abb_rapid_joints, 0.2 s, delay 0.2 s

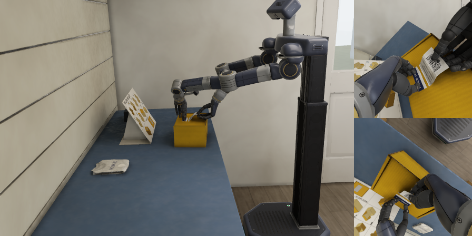R joints 19 73 -102 98 -144 86 91, 523 -69 162, 94 -13 -31, -32 -4 -95, 0, tips 15 43 123, 20 53 125, 4 53 124, -12 50 121, -28 53 109. L joints -12 79 -82 10 117 -73 -83, 614 -71 143, 0 1 -100, 10 99 1, 28, tips 16 -25 123, 21 -68 124, 4 -70 124, -13 -73 122, -28 -75 110. Torso joints 638. Base. Camera 591 1899 728, 3 -96 -29, -100 -2 -4
T_ROB_R: MoveAbsJ [18.7,72.5,-101.7,98.2,-144.2,86.2,91.4], vmax, fine, tool0;
T_ROB_R: g_MoveTo 0.0;
T_ROB_R: Set_thumb [14.9,43.2,122.9];
T_ROB_R: Set_index [19.9,53.3,124.7];
T_ROB_R: Set_middle [3.7,53.0,123.6];
T_ROB_R: Set_ring [-12.1,50.4,121.5];
T_ROB_R: Set_little [-28.0,52.5,109.1];
T_ROB_L: MoveAbsJ [-11.8,79.0,-82.3,10.4,117.3,-72.7,-82.6], vmax, fine, tool0;
T_ROB_L: g_MoveTo 28.3;
T_ROB_L: Set_thumb [15.6,-25.4,123.4];
T_ROB_L: Set_index [20.7,-67.9,124.2];
T_ROB_L: Set_middle [4.4,-69.6,123.9];
T_ROB_L: Set_ring [-12.6,-72.6,121.9];
T_ROB_L: Set_little [-27.5,-74.6,109.5];
Set_torso [638.0];
Set_base [0.0,0.0,0.0];

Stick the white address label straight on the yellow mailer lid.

T_ROB_R: MoveAbsJ [18.7,72.5,-101.8,98.2,-144.3,86.2,91.5], vmax, fine, tool0;
T_ROB_R: g_MoveTo 1.7;
T_ROB_R: Set_thumb [14.0,39.2,123.1];
T_ROB_R: Set_index [18.5,57.7,124.6];
T_ROB_R: Set_middle [3.6,57.4,123.8];
T_ROB_R: Set_ring [-12.1,55.7,121.5];
T_ROB_R: Set_little [-28.0,56.7,109.1];
T_ROB_L: MoveAbsJ [-12.5,78.4,-82.0,9.1,117.7,-72.7,-83.6], vmax, fine, tool0;
T_ROB_L: g_MoveTo 32.8;
T_ROB_L: Set_thumb [15.2,-20.9,124.6];
T_ROB_L: Set_index [20.6,-73.7,125.5];
T_ROB_L: Set_middle [4.4,-73.8,125.2];
T_ROB_L: Set_ring [-12.6,-72.5,121.9];
T_ROB_L: Set_little [-27.5,-74.5,109.5];
